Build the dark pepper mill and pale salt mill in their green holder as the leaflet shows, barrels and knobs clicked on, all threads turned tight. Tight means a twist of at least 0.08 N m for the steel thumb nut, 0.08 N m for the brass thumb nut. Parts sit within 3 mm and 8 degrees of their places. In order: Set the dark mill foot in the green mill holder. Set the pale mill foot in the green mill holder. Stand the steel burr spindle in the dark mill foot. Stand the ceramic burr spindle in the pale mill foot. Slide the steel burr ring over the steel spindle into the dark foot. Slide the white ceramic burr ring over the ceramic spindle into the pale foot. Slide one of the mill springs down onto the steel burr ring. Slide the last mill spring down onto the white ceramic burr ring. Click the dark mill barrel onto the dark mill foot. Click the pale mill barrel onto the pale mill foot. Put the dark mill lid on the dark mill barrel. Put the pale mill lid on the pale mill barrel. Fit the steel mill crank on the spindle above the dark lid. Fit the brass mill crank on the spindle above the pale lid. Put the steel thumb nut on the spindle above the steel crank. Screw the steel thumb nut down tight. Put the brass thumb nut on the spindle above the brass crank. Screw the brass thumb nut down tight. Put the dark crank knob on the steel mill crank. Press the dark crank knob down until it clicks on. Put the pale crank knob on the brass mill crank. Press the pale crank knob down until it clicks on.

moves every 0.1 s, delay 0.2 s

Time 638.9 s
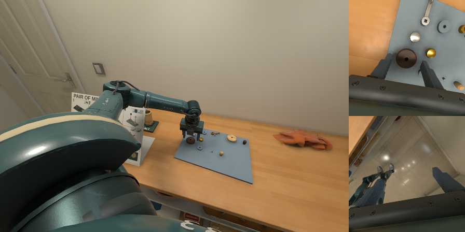C537 R657552188500600500568500427110e588493219 L522634371506598517596499472064e449557348 E547537

L500508500
L500504500
hold
hold
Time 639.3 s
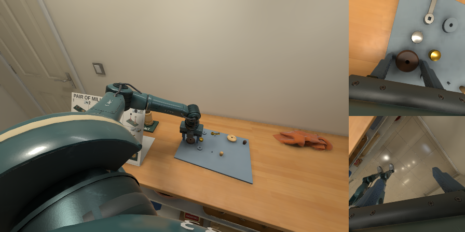C537 R657552188500600500568500427110e588493219 L522638371505598517596500472064e450558348 E547537

L500500500500500500479
hold
hold
hold
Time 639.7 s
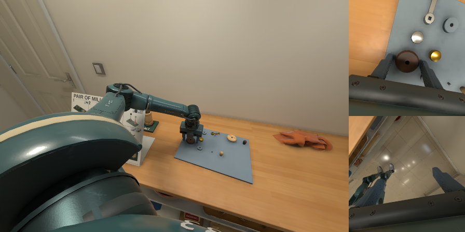C537 R657552188500600500568500427110e589493219 L522638371505598517596500472058e450558348 E547537

hold
hold
L500500500500500500493
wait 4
L500492500
L498483501
L492471504
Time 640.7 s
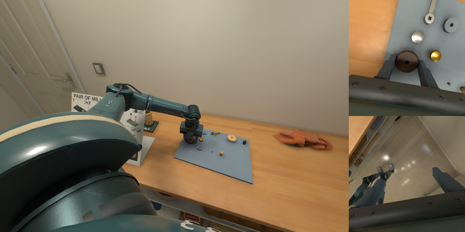C537 R657552188500600500568500427110e588493219 L522638371505598517596500472049e449558348 E547537

L483463507
L471465512
L460473517
L454480519
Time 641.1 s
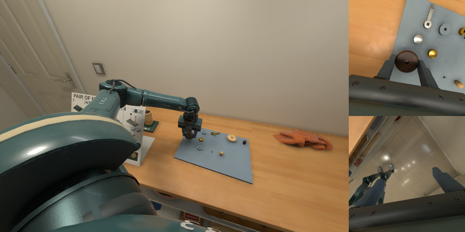C537 R657552188500600500568500427110e588493219 L518627372505598517596500472049e444554347 E547537

L452483520
L451483520
L451484520
L451484520
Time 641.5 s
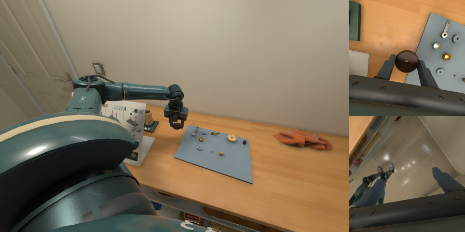C537 R657552188500600500568500427110e589493219 L497616381506598517596499472049e425549340 E547537

L452484520
L452484520
L452484520
L451484520500499501500
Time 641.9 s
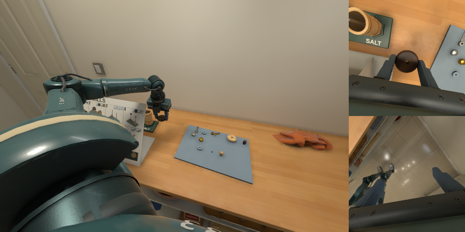C537 R657552188500600500568500427110e589493219 L477610389506598516596499472049e414546333 E547537

L451484520
L452484520
L452484521e492501493
L451484520e495502496
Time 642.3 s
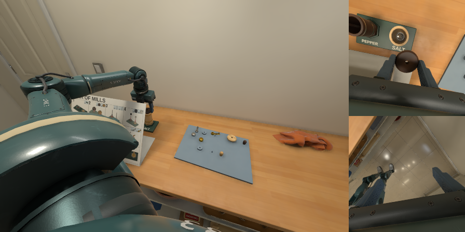C537 R657552188500600500568500427110e589493219 L459604397505599516596500472049e409545329 E547537

L452486519e497501498
L457496518e500499501
L464509515e502500503
L478517509e501501503
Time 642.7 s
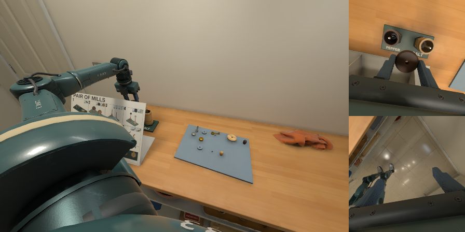C537 R657551188500600500568500427110e588492219 L438596406506598516596499472049e407544327 E547537

L491518503
L498511501
hold
hold
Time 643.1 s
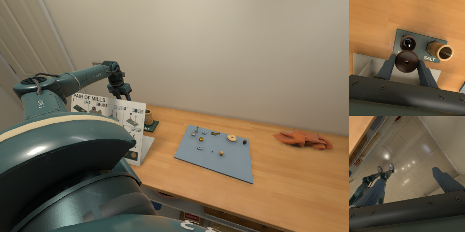C537 R657552188500600500568500427110e589493219 L428602410505598517596499472049e408545327 E547537

hold
hold
L503501506
L505503513
L505504517
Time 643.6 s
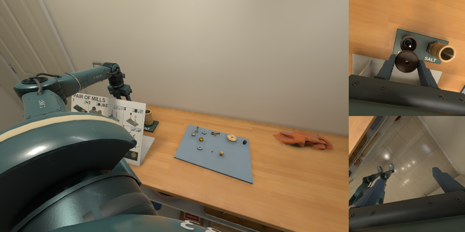C537 R657552188500600500568500427110e588493219 L428603410505598517596500472049e408545328 E547537

L504504516
L503503511
L501503505
L500506501
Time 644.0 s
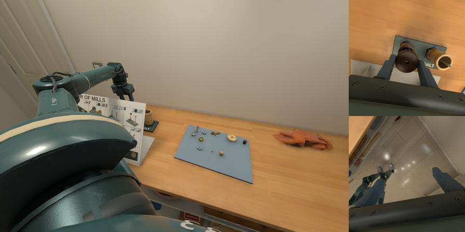C537 R657552188500600500568500427110e588493219 L430605417505598516596499472049e414546333 E547537

L500509500
L500512500
L500513500
L500513499
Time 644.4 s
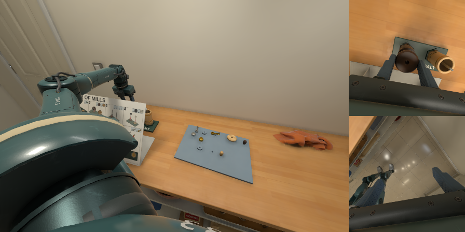C537 R657552188500600500568500427110e588493219 L430608417505598517596500472049e415546334 E547537

L500512500
L500511500
L500508500
L500504500
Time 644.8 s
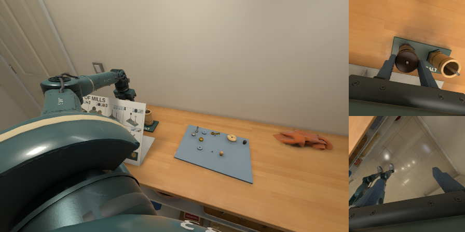C537 R657552188500600500568500427110e588493219 L430614417505598517596500472049e416547335 E547537

hold
hold
L500500500500500499516
hold
L499500500500500500500
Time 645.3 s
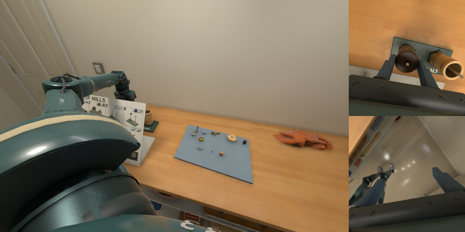C537 R657552188500600500568500427110e588493219 L430615417505598517596500472049e416547335 E547537

hold
L500499499
L501492500
L501482500
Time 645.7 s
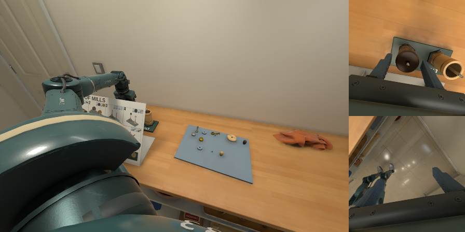C537 R657552188500600500568500427110e588493219 L430615417506598517596499472065e416547335 E547537

L506468499500501500500
L514460496500502500500
L530465492501504499500
L543478489502506499500
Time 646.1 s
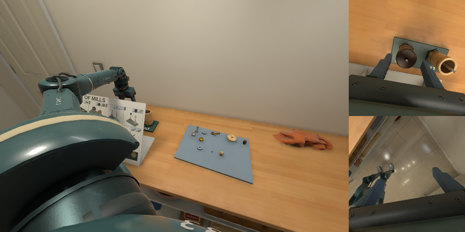C537 R657552188500600500568500427110e588493219 L432605417506598517596499471065e415546333 E547537

L551494487501508500500
L554506486501508499500
L556512485501508499500
L554513485502508499500
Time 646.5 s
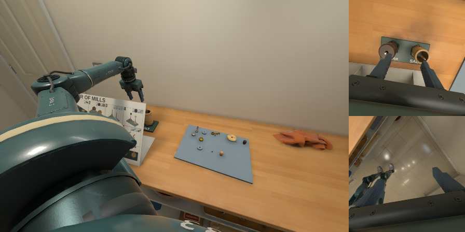C537 R657552188500600500568500427110e588493219 L447597413508598518593499464065e414545333 E547537

L555512485502509499500e511500509
L554513485501509499500e515500511
L555513485501508498500e518501513
L555513485501508498500e520502514
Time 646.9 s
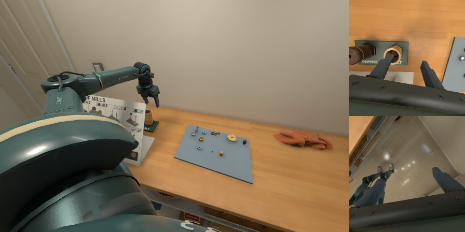C537 R657552188500600500568500427110e588493219 L470602406511597520588500453065e418546336 E547537

L554511486502508499500
L554511486502508499500
L554512485501508499500
L554512485501509498500
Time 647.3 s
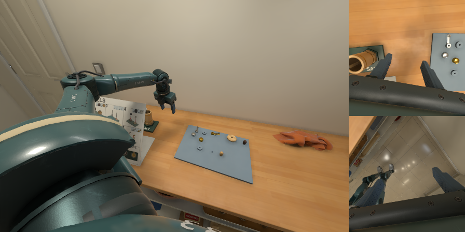C537 R657552188500600500568500427110e588493219 L496608399515597520581500442065e430547343 E547537

L554513485501509498500
L554512485501508498500
L554512485502508499500
L554512485502508499500e541505507
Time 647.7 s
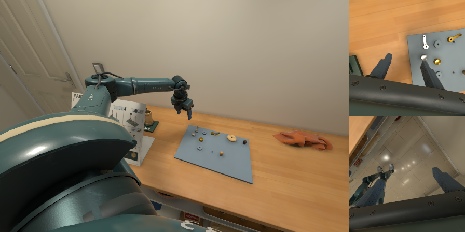C537 R657552188500600500568500427110e588493219 L519613393520596520573499432065e444550348 E547537

L555512485501508498500e543504505
L554511485501508498500
L554512485502508498500
L554512485502508498500
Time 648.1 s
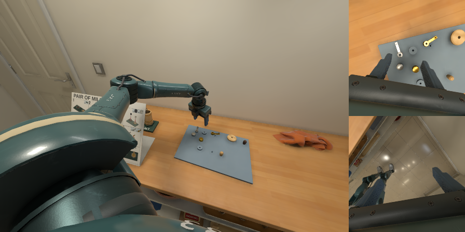C537 R657552188500600500568500427110e588493219 L540618387523595519566499425065e458552350 E547537

L554512485501508498500
L553512485501508499500
L551513486501508498500
L545515487501507498500
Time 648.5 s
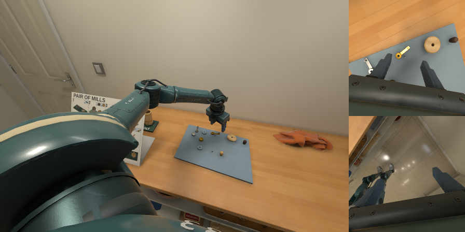C537 R657552188500600500568500427110e588492219 L563623380527594518556499417065e477556348 E547537

L529518491501505499500
L514517496
L503511500
hold
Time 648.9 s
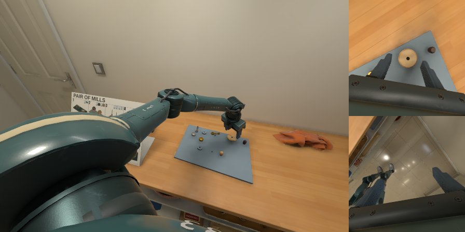C537 R657552188500600500568500427110e588492219 L581629375531594516548499412065e495561341 E547537

hold
hold
L500505500
L500509500
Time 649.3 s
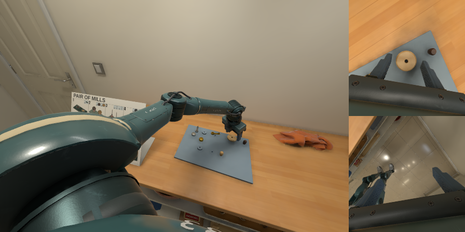C537 R657552188500600500568500427110e588493219 L582632375531594516548499412065e496563340 E547537

L500512499
L500511500
L500507500
L500503500
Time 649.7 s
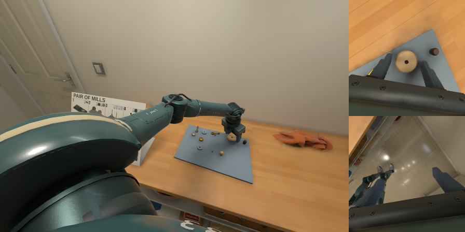C537 R657552188500600500568500427110e588493219 L582636375531594516548499412065e497564339 E547537

hold
hold
L499500500500500500478
hold
L500500501
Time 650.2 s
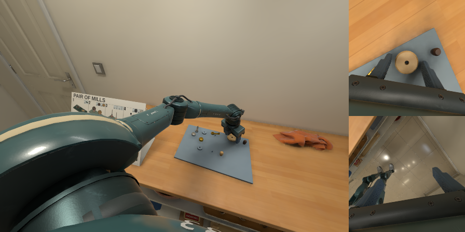C537 R657552188500600500568500427110e588493219 L582637375531594516548499412065e497565339 E547537

hold
hold
hold
L500500500500500500493
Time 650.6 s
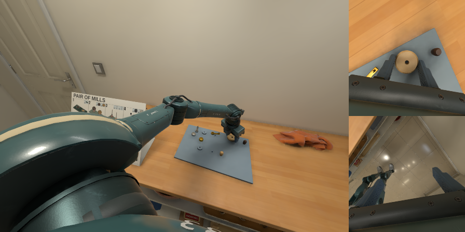C537 R657552188500600500568500427110e588493219 L582637375531594516547499412049e498565339 E547537

L500500500500500500504
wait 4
L499493500
L496484501
L485476504500501500500
L473473506500502500500
L459478509500502500500
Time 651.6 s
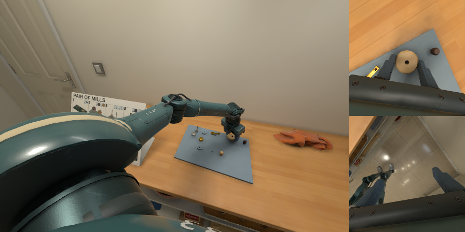C537 R657552188500600500568500427110e588493219 L581634375531594516548499412049e496564340 E547537

L452484510499503500500
L448488511499503500500
L448487511500503500500
L448487511500503500500
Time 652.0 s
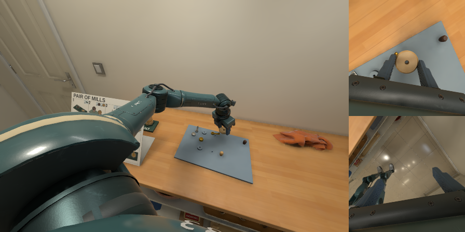C537 R657552188500600500568500427110e588493219 L566625378532594515545500411049e478558348 E547537

L448487511499503500500
L448488512499503501500
L449488512500503501500e457489494
L449488511500503500500e459490492
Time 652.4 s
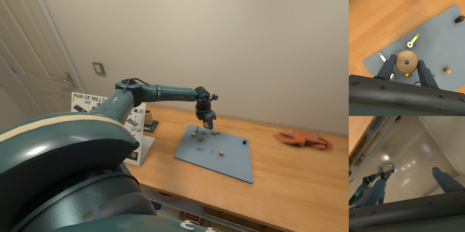C537 R657552188500600500568500427110e588493219 L543619383533593514541499409049e456554349 E547537

L448488511500503500500e459491489
L448488511500503500500
L448487511499503500500
L448488512499503501500
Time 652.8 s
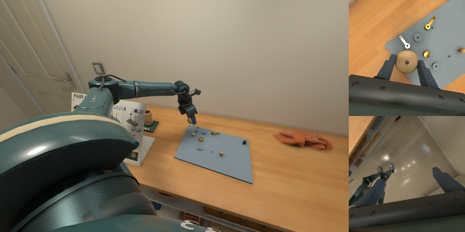C537 R657552188500600500568500427110e589493219 L521615388533594513537500407049e438551346 E547537

L449488512500503501500
L448488512500503500500
L448488511500503500500
L448488511500503500500
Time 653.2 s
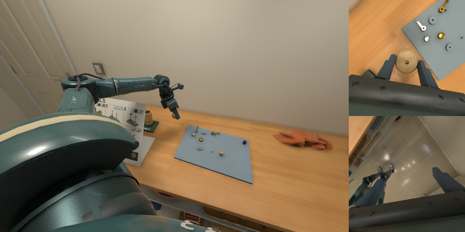C537 R657552188500600500568500427110e589493219 L500609393533594511532499405049e424548340 E547537

L448488511500503501500
L448487512500503501500
L449488512500503500500
L451490511500502500500
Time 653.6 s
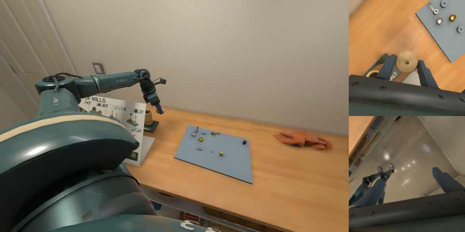C537 R657552188500600500568500427110e589493219 L477604398534594509528499404049e414546333 E547537

L456494509500502500500
L471504506
L486512503500501501500
L496510501
